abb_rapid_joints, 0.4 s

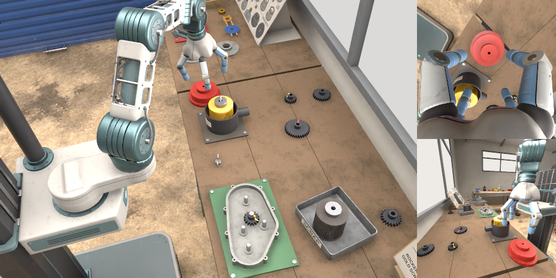R joints -3 -51 31 85 5 58 56, 511 372 139, 9 4 -99, 99 -12 8, 113, tips 0 -66 157, 66 0 158, 0 66 158, -66 0 158. Torso joints 576. Camera 305 -727 1024, 12 66 -74, 96 -25 -7
MoveAbsJ [-3.0,-51.2,31.0,85.4,5.2,58.5,56.5], vmax, fine, tool0;
g_MoveTo 112.7;
Set_thumb [0.0,-65.6,157.3];
Set_index [65.5,0.0,157.9];
Set_middle [0.0,66.1,157.9];
Set_ring [-65.9,0.0,157.6];
Set_torso [576.0];

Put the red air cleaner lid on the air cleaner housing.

MoveAbsJ [-7.3,-46.2,40.9,73.0,0.2,66.2,47.0], vmax, fine, tool0;
g_MoveTo 99.8;
Set_thumb [0.0,-59.5,157.6];
Set_index [58.3,0.0,157.2];
Set_middle [0.0,58.3,157.2];
Set_ring [-56.2,0.0,157.0];
Set_torso [575.2];
